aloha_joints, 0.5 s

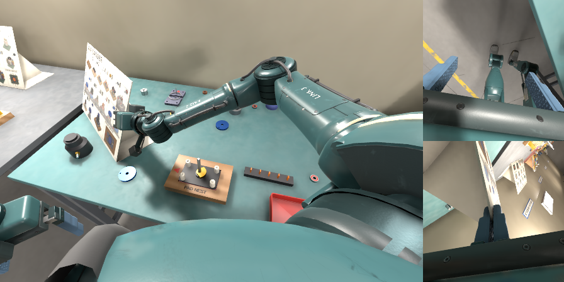R joints 82 25 -107 94 -5 -47 -46, 625 -7 160, 89 36 -29, -17 84 51, 3. L joints 102 58 -107 135 -89 81 -104, 318 201 154, -1 0 -100, 0 -100 0, 110. Torso joints 461. Base. Head -30 48. Camera 97 -39 527, 58 -33 -74, -50 -87 0
[1.788, 1.015, -1.865, 2.353, -1.559, 1.417, -1.821, 1.00, 1.425, 0.435, -1.876, 1.639, -0.084, -0.821, -0.794, 0.03, 0.461, 0.000, 0.000, 0.000, -0.524, 0.838]

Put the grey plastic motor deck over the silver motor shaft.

[1.788, 1.015, -1.865, 2.353, -1.559, 1.417, -1.820, 1.00, 1.423, 0.437, -1.875, 1.639, -0.081, -0.816, -0.792, 0.25, 0.461, 0.000, 0.000, 0.000, -0.523, 0.838]
